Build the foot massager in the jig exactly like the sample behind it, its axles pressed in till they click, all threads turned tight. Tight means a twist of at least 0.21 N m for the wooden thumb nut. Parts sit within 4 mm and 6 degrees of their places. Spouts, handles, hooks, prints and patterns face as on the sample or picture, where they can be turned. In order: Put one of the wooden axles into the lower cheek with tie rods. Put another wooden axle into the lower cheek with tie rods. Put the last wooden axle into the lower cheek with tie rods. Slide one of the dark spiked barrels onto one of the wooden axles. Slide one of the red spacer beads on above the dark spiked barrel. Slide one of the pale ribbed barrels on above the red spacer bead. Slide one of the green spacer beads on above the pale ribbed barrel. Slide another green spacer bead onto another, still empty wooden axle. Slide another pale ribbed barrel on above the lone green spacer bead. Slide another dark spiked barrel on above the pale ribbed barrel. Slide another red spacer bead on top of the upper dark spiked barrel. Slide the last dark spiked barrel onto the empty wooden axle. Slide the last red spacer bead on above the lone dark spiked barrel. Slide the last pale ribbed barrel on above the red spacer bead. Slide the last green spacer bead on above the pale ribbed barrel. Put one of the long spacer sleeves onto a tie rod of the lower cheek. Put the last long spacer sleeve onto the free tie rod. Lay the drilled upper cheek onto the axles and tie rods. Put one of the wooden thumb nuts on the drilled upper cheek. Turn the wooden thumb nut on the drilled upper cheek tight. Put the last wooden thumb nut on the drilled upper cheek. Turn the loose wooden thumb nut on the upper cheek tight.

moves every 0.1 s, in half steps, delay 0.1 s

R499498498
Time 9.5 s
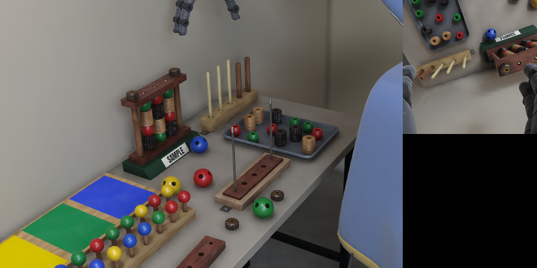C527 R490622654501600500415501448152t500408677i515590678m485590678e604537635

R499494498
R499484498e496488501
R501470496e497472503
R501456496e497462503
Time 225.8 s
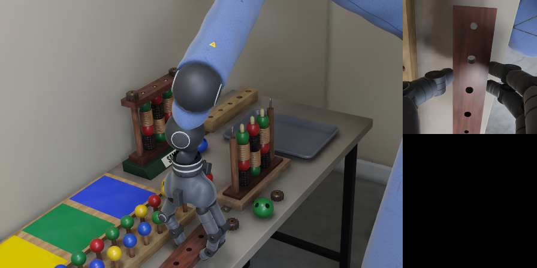C527 R476694504500600501585501448045t500467676i515533678m485534678e530554583

R541420562499502498500e575450557
R543424567499502498500e579454556
R543426569e583458555
R544428567499502498500e586460552
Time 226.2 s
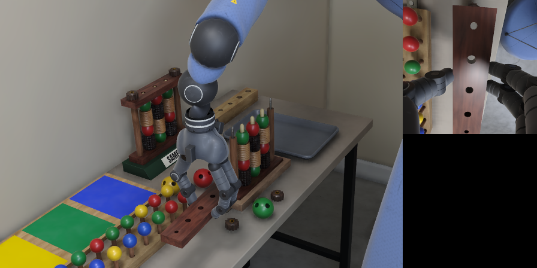C527 R484677517500600500584500446045t500467676i515533678m485534678e546542594

R544426565500504500500
R544428567502504499500
R546434573
R547444577501502498500e594476544
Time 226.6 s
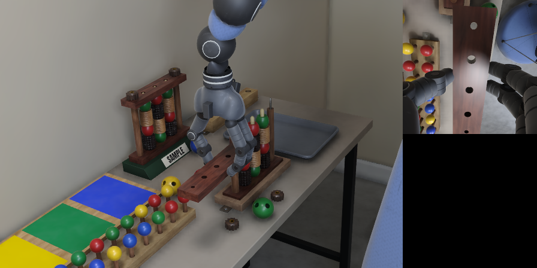C527 R494661532499600500583501444045t500467676i515533678m485534678e566533605

R552456581e596482543
R555468585499504498500e595492547
R554482587e591502548
R554492587502502499500e587508547
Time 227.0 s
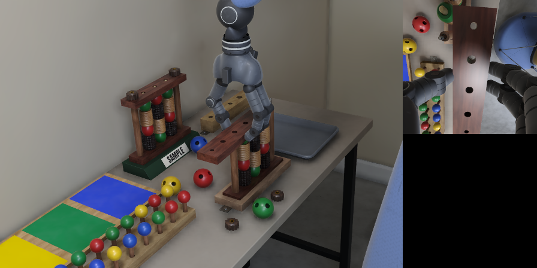C527 R505652550500600500582500443045t500467676i515533678m485534678e588529615

R553496583502502499500e583512542
R552498579e578512537
R545498569502502499500e570514531
R538498556502502499500e558514524
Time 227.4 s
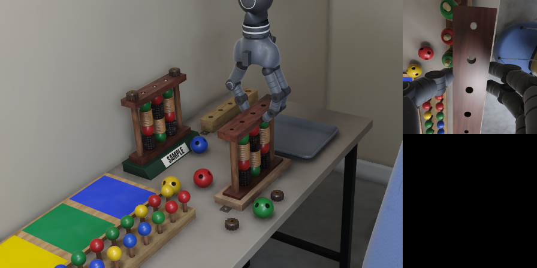C527 R517651569500600500581500442045t500467676i515533678m485534678e607531625

R531498546e546512519
R521496534502502499500e535508514
R514496521
R507498511
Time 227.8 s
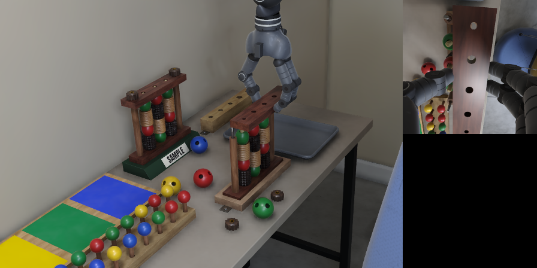C527 R524651580500600500581500441045t500467676i515533678m485534678e618533629

R503496503
hold
hold
hold
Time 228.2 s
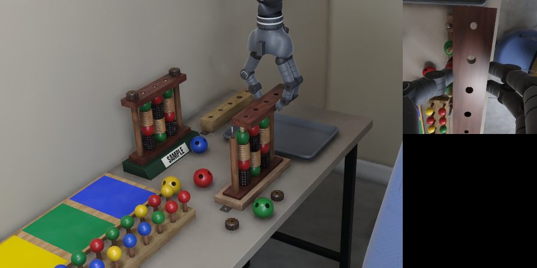C527 R525651582500600500580500441045t500467676i515533678m485534678e620534629

hold
hold
R499498496
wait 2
R501496496
hold
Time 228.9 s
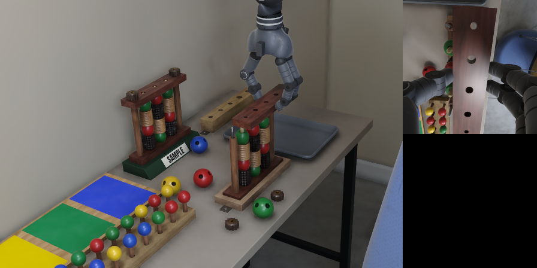C527 R525651582500600500580500441045t500467676i515533678m485534678e619534629

R498496499
R489498505
R479500514498500501500
R474502517
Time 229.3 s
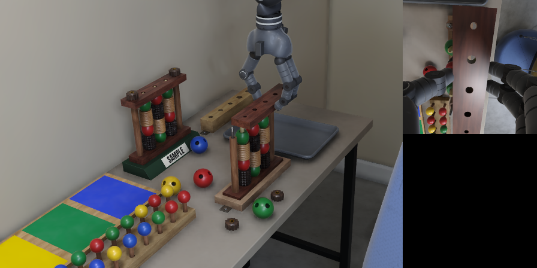C527 R524651582500600500580500440045t500467676i515533678m485534678e619534629

R472502520498498501500
R477504514
R482506509e488506503
R490512503e492506502
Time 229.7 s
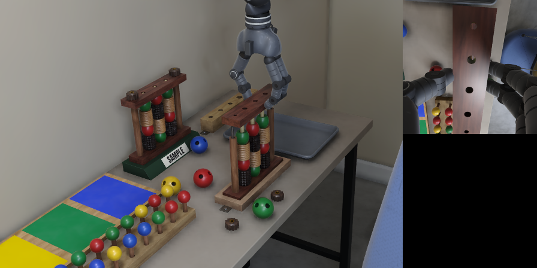C527 R518652587500600499581499441045t500467676i515533678m485534678e616536631

R496514499
R499514498
R501508498
hold
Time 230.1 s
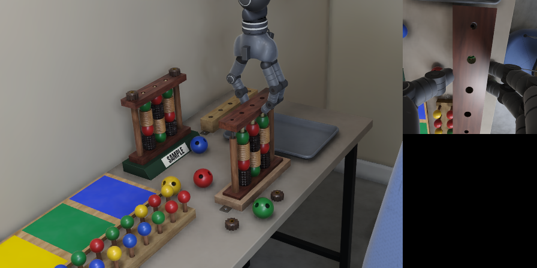C527 R517656588500600499581499441045t500467676i515533678m485534678e614537631

R499498496
hold
hold
R501506498
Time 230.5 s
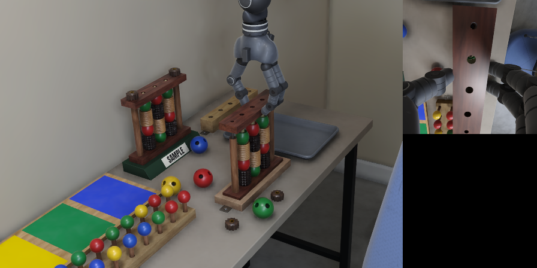C527 R517657588500600499581500441045t500467676i515533678m485534678e613537631

R501514498
R499516498
R499514496
R501514496
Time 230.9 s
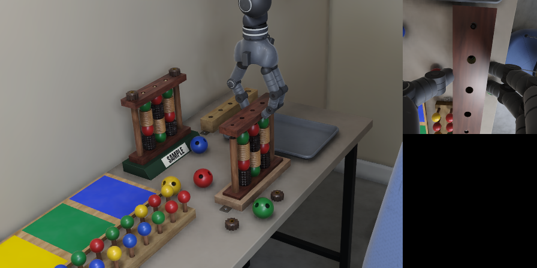C527 R517660588500600499581500441045t500467676i515533678m485534678e613539632

R501512498
R501508498
R499504498
hold
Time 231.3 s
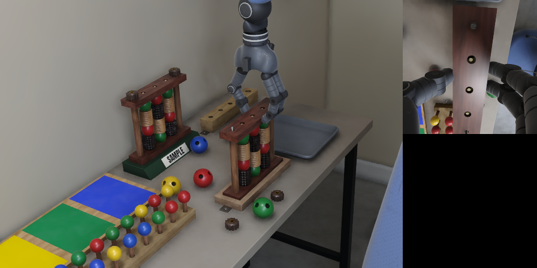C527 R517663588500600499581500441045t500467676i515533678m485534678e611541633

hold
R501500496
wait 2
R499500498t500521495i500482496m500483496
Rt500507502i500497502m500497502
Rt500479507i500517505m500517505
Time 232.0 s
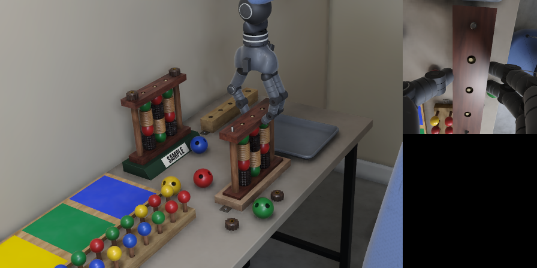C527 R517663588500600499581500441045t500466676i515533678m485533678e611541633

Rt500452504i500537505m500537505
Rt500449498i500549499m500549499
Rt500464494i500539495m500539495
Rt500483495
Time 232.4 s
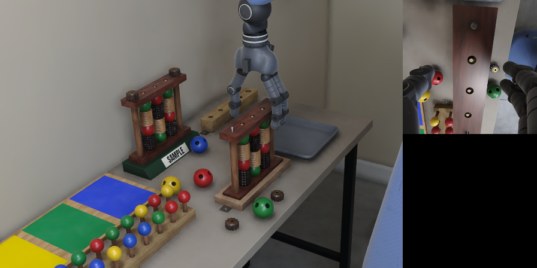C527 R517663588500600499581500441121t500425682i515569684m485569684e611541633

Rt500495498i500509497
Rt500497499
R501492498t500505499i500495499m500495499
R501478498t500511499i500489499m500489499e509488494
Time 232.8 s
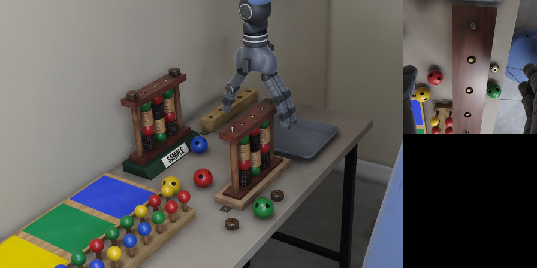C527 R517663588500600499581500441152t500409677i515590678m485590679e611541633

R500462494500498500500i500489499m500490499
R503450487500494500500t500509499i500489499m500489499
R506450484502488499500t500507500i500495500m500495500
R507466486502476499500t500507500i500495500m500495500
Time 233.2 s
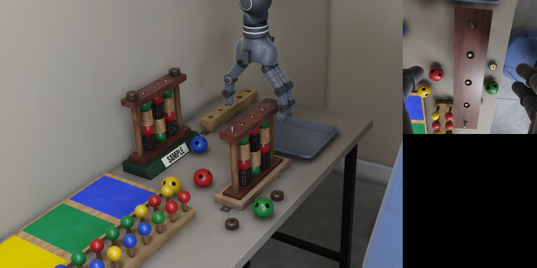C527 R517656587500600499582500443133t500421677i515576678m485576678e614537631

R505482486500466500500t500499501i500495501m500496501
R503490487500464500500t500496500i500498500m500498500e504490493
R505490486500462500500t500502500i500499500m500499500e504488491
R506490484502462499500t500507501i500495501m500495501e502490493
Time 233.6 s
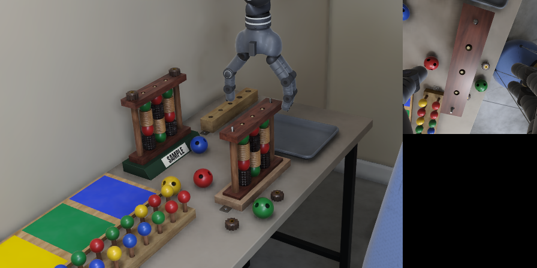C527 R518652584500600499593500462125t500424677i515571678m485571678e615534629

R506490484502464499500t500502500i500499500m500499500e503492495
R506492484500464500500t500504500i500497500m500497500e503494495
R506494484500464500500t500500499i500502499m500502499e503496497
R506496484500462500500e503496495
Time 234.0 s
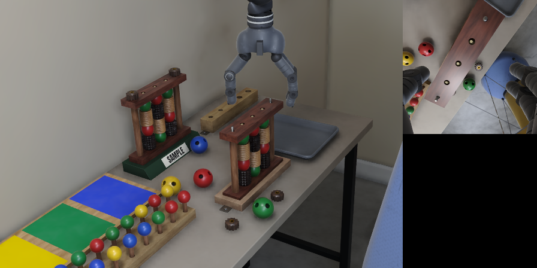C527 R520650581500600500599500490118t500428677i515568678m485569679e616531626

R506496484500462500500
R506494484500462500500i500501500m500501500
R508494481502464499500
R508494477502464499500
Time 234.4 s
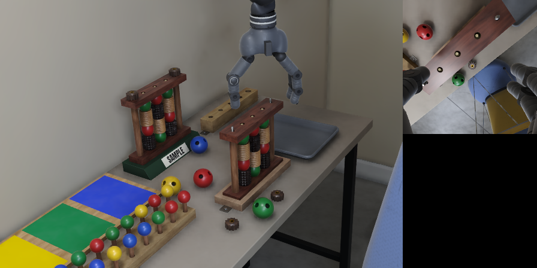C527 R521649579500600500598500519119t500428677i515570678m485570678e616529625

R509494473500464500500
R513496470500462500500e505492495
R511498472500462500500e502490493
R508500477500464500500e501494496
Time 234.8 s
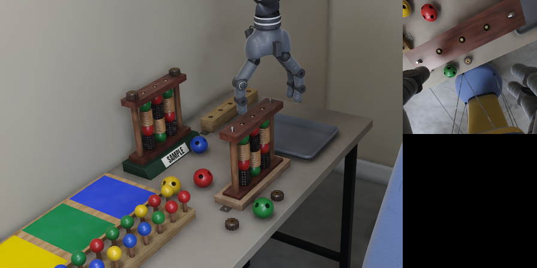C527 R523649574500600500589500545120t500428677i515570678m485571678e616527623

R508500481500464500500
R508500483500462500500
R506500482500462500500
R506500482500464500500
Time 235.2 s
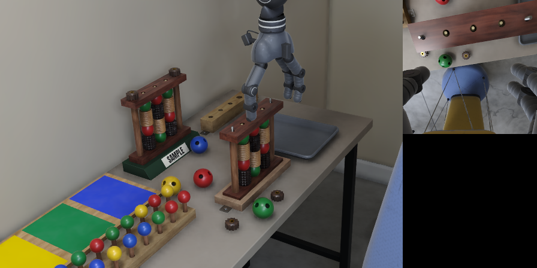C527 R525649570500600500573500569120t500428677i515570678m485571678e616525622

R508500481500464500500e501498498
R508500483500464500500e503496495
R506500484500464500500e501496498
R506500482500462500500e499498498
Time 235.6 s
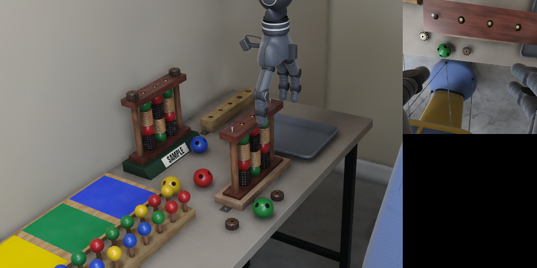C527 R526650567500600500551500586120t500428677i515570678m485571678e616524620

R508500481500462500500e499500498
R508500481500464500500
R508500481500464500500
R508500481499464498500
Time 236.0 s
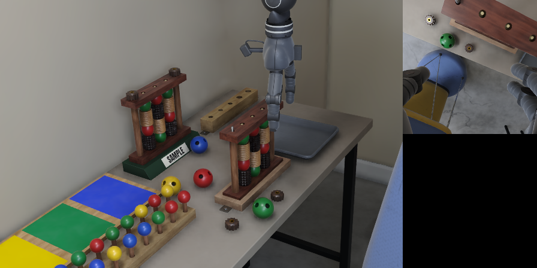C527 R528650563500600500525500597120t500428677i515570678m485571678e615523619

R508500481499462498500e499496496
R506500482500462500500e501496496
R508500481500464500500e501498498
R508502481500464500500
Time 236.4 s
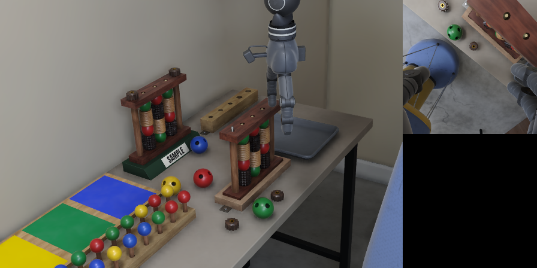C527 R529651560500600500496500600120t500428677i515570678m485571678e614522618

R508504481500462500500
R506506482500462500500
R504510484500464500500
R506520484500468500500e488504503
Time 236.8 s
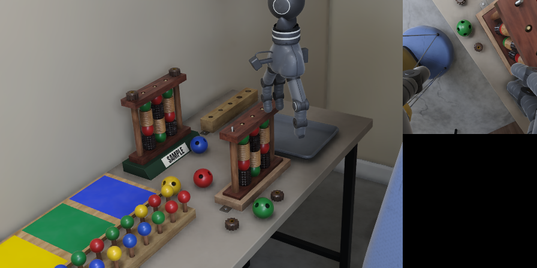C527 R531652556500600500468500595120t500428677i515570678m485571678e613522617

R507540486500474500500e477512506
R505572488e453532519
R502598491e435552527
R499604496e431558530
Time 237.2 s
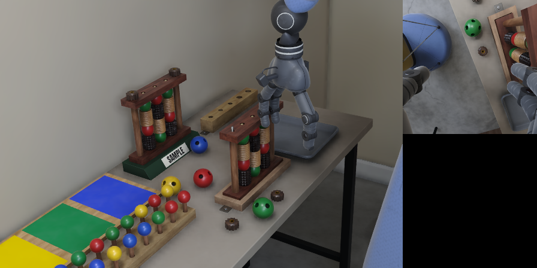C527 R532662554500600500451500587120t500428677i515570678m485571678e606524618

R499598498e435560527
R501584498e445556525
R503564497e458546519
R501532498
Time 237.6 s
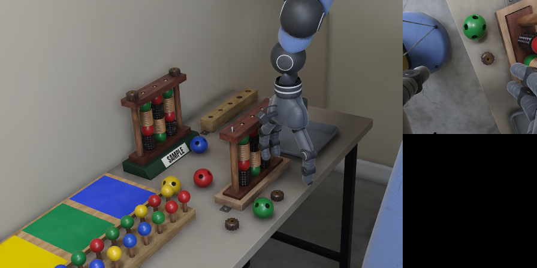C527 R532683554501600500451500587120t500428677i515570678m485571678e591536623

hold
hold
hold
R499518498
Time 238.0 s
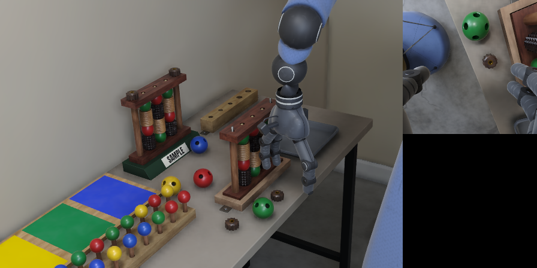C527 R532688554500600500451500587120t500428677i515570678m485571678e588539624

R499538498
R499536498
R499522496
R501508496
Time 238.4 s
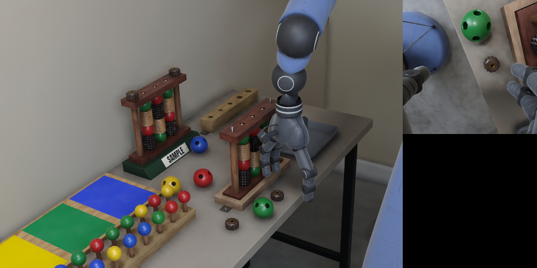C527 R532694554501600500452500587120t500428677i515570678m485571678e584544626

hold
hold
hold
R498512499e495508503
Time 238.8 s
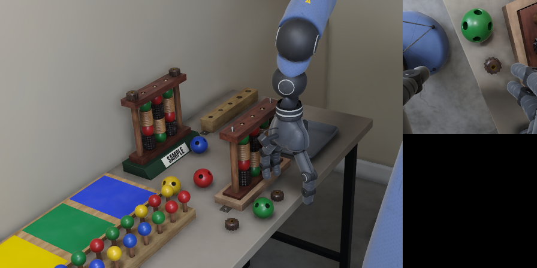C527 R532695554500600500451500587120t500428677i515570678m485571678e583545626

R498526501
R498534501
R498536501
R499534498
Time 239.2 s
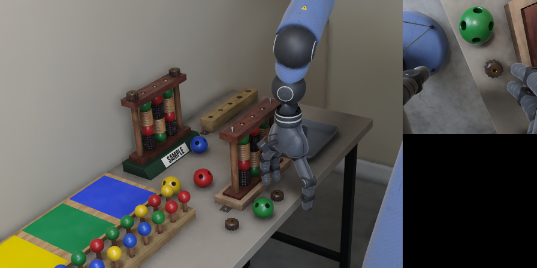C527 R532700554500600500451500587120t500428677i515570678m485571678e580548626

R501528498
R503518495
R504510491
R506504484e491502496
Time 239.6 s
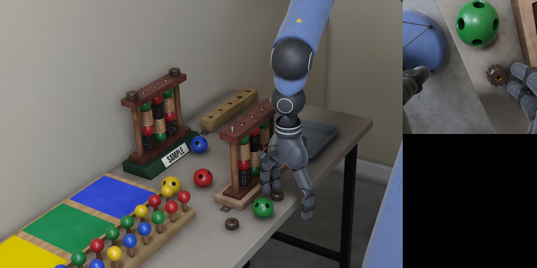C527 R532707554500600500451500587120t500428677i515570678m485571678e576554628

R511500479e488498493
R514500474e488500495
R514500476
R511498479
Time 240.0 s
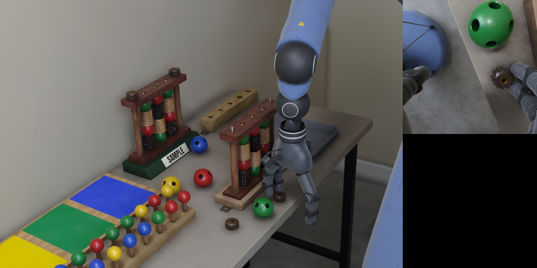C527 R534707550500600500451500587121t500428677i515571678m485572678e572553626

R508498483
R505496488m500498501
R502492493
R499484498m500499500
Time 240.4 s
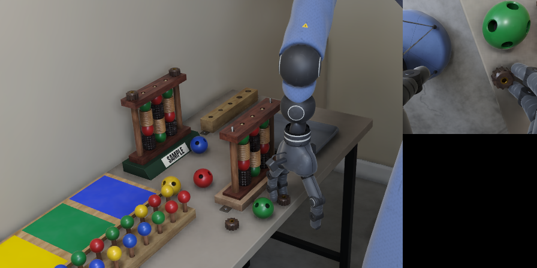C527 R536707547500600501451500587120t500428677i515571678m485571678e570553624

R499480498
hold
R501496498
hold
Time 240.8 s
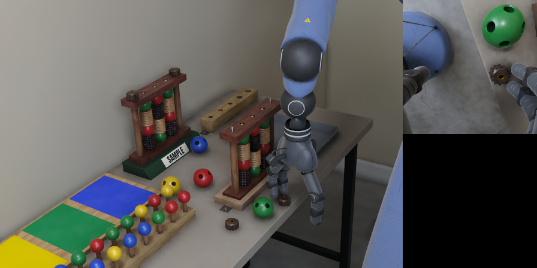C527 R536704547500600500451500587119t500428677i515571678m485570678e572551624

R499498498
R499496498t500504500i500495500m500496500
R499492502t500511500i500487500m500488500
R495486505t500511500i500487500m500488500
R494484508t500508500i500487500m500488500
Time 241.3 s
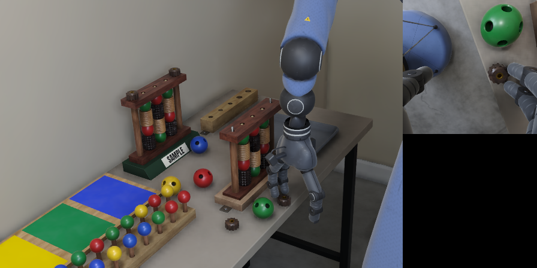C527 R536704548500600500451500587104t500436677i515562678m485563678e573551624

R494484508t500505500i500487500m500488500
R494484508t500504500i500487497m500488499
R494484508t500506500i500488491m500488493e518488504
R494490508t500508500i500487484m500488487
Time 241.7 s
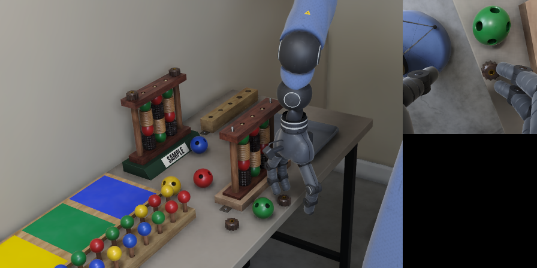C527 R535701550500600500451500587085t500442677i515548677m485550678e576549625

R493496506t500509499i500488486m500488484
R496500507t500512491i500496492m500490489
R496498507t500512487i500497498m500497495
R496498507t500512485i500498500m500497499
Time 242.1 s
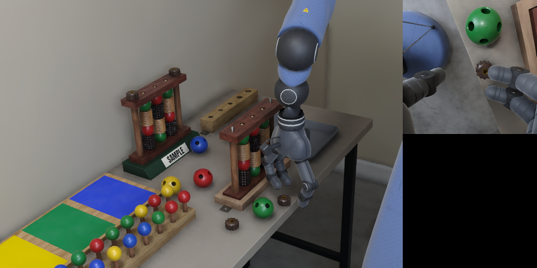C527 R533700552500600500452500587054t500456671i515533661m485532661e578548625

R494498508t500509492i500499499m500499499
R494498508t500504502i500496498m500495498
R494498508t500495505i500499500m500499500
R495498505t500499498
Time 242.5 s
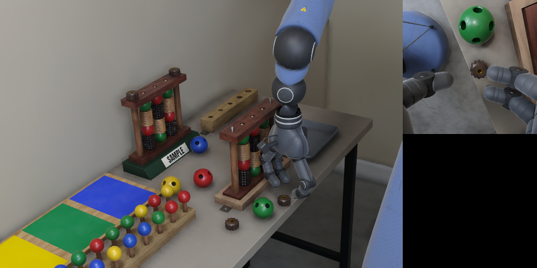C527 R532700554500600500451500587042t500466663i515530659m485529659e580548627

R495496505t500502494
R494496508t500504495
R494498508t500503498i500496499m500497499
Ri500500499m500501500
